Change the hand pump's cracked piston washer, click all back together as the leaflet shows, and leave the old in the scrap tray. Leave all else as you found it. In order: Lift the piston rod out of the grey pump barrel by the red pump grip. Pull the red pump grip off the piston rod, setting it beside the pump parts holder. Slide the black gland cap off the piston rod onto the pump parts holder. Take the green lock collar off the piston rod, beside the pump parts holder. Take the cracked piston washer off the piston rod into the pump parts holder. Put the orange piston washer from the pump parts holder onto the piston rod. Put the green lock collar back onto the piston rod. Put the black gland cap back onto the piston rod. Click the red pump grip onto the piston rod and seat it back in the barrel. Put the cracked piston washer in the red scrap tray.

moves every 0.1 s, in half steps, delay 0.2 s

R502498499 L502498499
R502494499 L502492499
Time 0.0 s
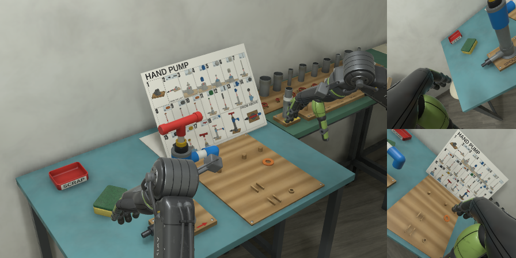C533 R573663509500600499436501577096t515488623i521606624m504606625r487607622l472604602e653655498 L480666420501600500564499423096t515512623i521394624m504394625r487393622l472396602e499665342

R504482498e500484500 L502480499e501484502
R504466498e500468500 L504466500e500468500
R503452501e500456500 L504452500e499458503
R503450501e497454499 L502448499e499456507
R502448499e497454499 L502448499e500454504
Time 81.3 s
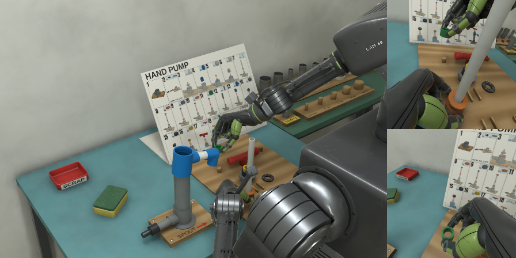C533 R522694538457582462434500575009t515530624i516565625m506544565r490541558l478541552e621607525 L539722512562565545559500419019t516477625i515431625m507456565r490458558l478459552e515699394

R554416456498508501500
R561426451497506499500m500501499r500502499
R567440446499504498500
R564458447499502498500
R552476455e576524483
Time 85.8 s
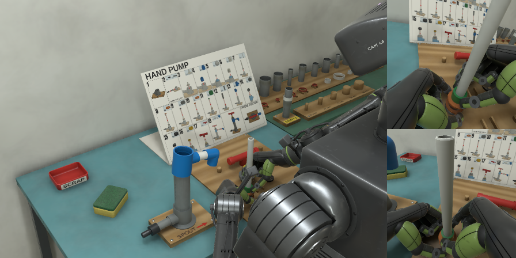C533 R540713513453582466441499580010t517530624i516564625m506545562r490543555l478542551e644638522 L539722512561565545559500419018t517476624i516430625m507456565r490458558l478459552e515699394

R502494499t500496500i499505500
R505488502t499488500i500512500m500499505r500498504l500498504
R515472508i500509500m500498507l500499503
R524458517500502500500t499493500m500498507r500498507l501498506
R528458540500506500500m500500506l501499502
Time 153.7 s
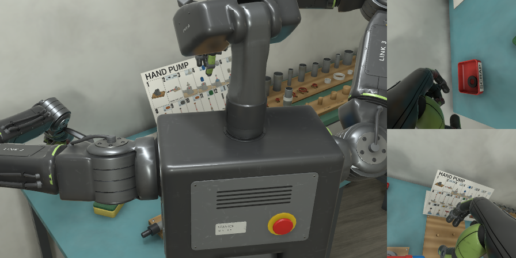C533 R508621512490599492477506597043t515518624i524575626m507575625r490540566l479540559e596570480 L403696520454588495477482404026t516482607i516425608m506457574r490460566l479460559e391632431

hold
hold
hold
hold
hold
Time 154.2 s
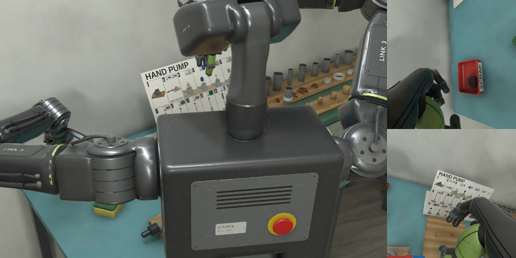C533 R508620512490599492477506597043t515518624i524575626m507575625r490540566l479540559e596570480 L403696520454588495477482404026t516482607i516425608m506457574r490460566l479460559e391632431

done
